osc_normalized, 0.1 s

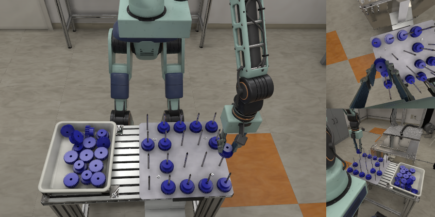R 508 260 140, -3 0 -100, 1 -100 -1, 33. Base. Camera 958 -6 871, -64 6 -76, 5 100 4

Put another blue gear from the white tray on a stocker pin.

[0.001, 0.000, -0.088, 0.000, 0.000, 0.000, 0.65, 0.000, 0.000, 0.000]
